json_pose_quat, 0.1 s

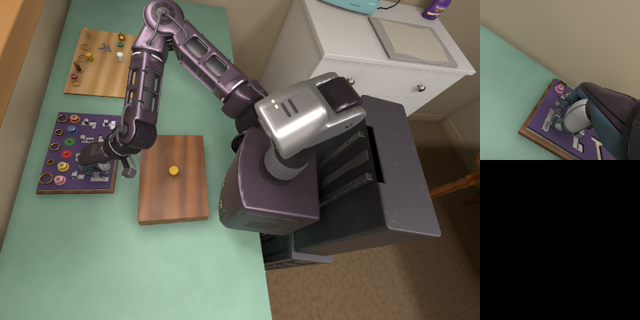R 448 -29 838, 10 15 -98, 98 13 12, 1, tips 12 30 104, 14 49 105, 5 37 59, -9 34 53, -18 33 47. Base. Camera 195 201 1490, -16 -47 -87, -97 -9 23
{"arm": {"position": [0.448, -0.029, 0.838], "rotation": [0.015, -0.653, -0.752, -0.090], "gripper": 0.001, "thumb": [0.012, 0.030, 0.104], "index": [0.014, 0.049, 0.105], "middle": [0.005, 0.037, 0.059], "ring": [-0.009, 0.034, 0.053], "little": [-0.018, 0.033, 0.047]}, "base": [0.000, 0.000, 0.000]}

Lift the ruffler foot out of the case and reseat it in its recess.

{"arm": {"position": [0.448, -0.029, 0.842], "rotation": [0.022, -0.649, -0.753, -0.102], "gripper": 0.000, "thumb": [0.012, 0.033, 0.104], "index": [0.015, 0.044, 0.104], "middle": [0.005, 0.037, 0.060], "ring": [-0.009, 0.035, 0.052], "little": [-0.017, 0.033, 0.047]}}
